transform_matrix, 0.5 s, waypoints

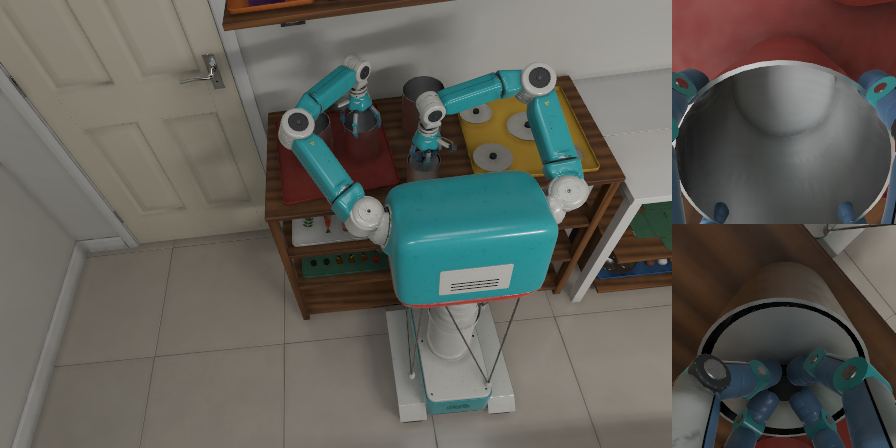R 322 61 128, 6 3 -100, 1 100 3, 12, tips 0 -11 121, 12 0 121, 0 14 122, -14 0 122. L 518 245 134, 0 0 -100, 34 94 0, 111, tips 0 62 124, 62 0 124, 0 -62 124, -61 0 124. Base. Camera -740 289 1267, 60 5 -80, -6 -99 -11
right matrix: -0.998 0.007 0.057 0.322 0.008 0.999 0.032 0.061 -0.057 0.032 -0.998 0.128; gripper: 0.012; thumb: 0.000 -0.011 0.121; index: 0.012 0.000 0.121; middle: 0.000 0.014 0.122; ring: -0.014 0.000 0.122
left matrix: -0.940 0.341 -0.005 0.518 0.341 0.940 0.005 0.245 0.006 0.003 -1.000 0.134; gripper: 0.111; thumb: 0.000 0.062 0.124; index: 0.062 0.000 0.124; middle: 0.000 -0.062 0.124; ring: -0.061 0.000 0.124
base: 0.000 0.000 0.000

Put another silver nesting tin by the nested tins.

right matrix: -0.998 0.004 0.059 0.322 0.006 0.999 0.035 0.061 -0.059 0.035 -0.998 0.114; gripper: 0.001; thumb: 0.000 0.016 0.099; index: -0.027 0.000 0.084; middle: 0.000 -0.026 0.085; ring: 0.028 0.000 0.082
left matrix: -0.940 0.341 -0.001 0.464 0.341 0.940 0.007 0.238 0.003 0.006 -1.000 0.158; gripper: 0.096; thumb: 0.000 0.023 0.122; index: 0.003 0.000 0.113; middle: 0.000 -0.003 0.114; ring: -0.002 0.000 0.111
base: -0.001 0.000 0.000
